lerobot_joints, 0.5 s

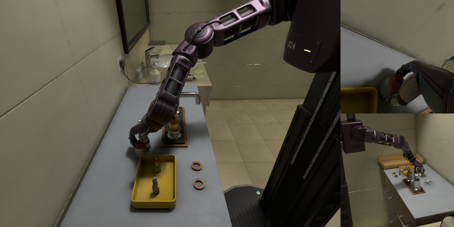R joints 74 -1 -124 54 -124 66 -61, 584 -25 865, 0 0 -100, 76 -65 0, 47, tips 13 9 104, 20 68 106, 5 69 105, -8 34 55, -18 33 50. Torso joints 784. Base. Camera 504 477 1321, -5 -84 -54, -100 8 -3
{"j1.pos": 74.3, "j2.pos": -0.8, "j3.pos": -124.1, "j4.pos": 53.9, "j5.pos": -123.8, "j6.pos": 66.2, "j7.pos": -60.8, "grip.pos": 58, "thumb_x.pos": 12.6, "thumb_y.pos": 9.1, "thumb_z.pos": 104.4, "index_x.pos": 19.8, "index_y.pos": 68.3, "index_z.pos": 105.6, "middle_x.pos": 5.2, "middle_y.pos": 68.6, "middle_z.pos": 105.4, "ring_x.pos": -8.0, "ring_y.pos": 34.1, "ring_z.pos": 55.0, "little_x.pos": -17.8, "little_y.pos": 32.6, "little_z.pos": 49.9, "t1.pos": 784.0, "forward.pos": 0.0, "left.pos": 0.0, "turn_left.pos": 0.0}

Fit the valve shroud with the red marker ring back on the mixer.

{"j1.pos": 74.5, "j2.pos": -0.7, "j3.pos": -124.1, "j4.pos": 54.2, "j5.pos": -123.7, "j6.pos": 66.3, "j7.pos": -60.8, "grip.pos": 37, "thumb_x.pos": 13.6, "thumb_y.pos": 23.7, "thumb_z.pos": 103.4, "index_x.pos": 19.1, "index_y.pos": 61.5, "index_z.pos": 105.3, "middle_x.pos": 5.2, "middle_y.pos": 60.2, "middle_z.pos": 104.3, "ring_x.pos": -7.9, "ring_y.pos": 34.1, "ring_z.pos": 51.6, "little_x.pos": -16.8, "little_y.pos": 33.1, "little_z.pos": 46.5, "t1.pos": 784.0, "forward.pos": 0.0, "left.pos": 0.0, "turn_left.pos": 0.0}
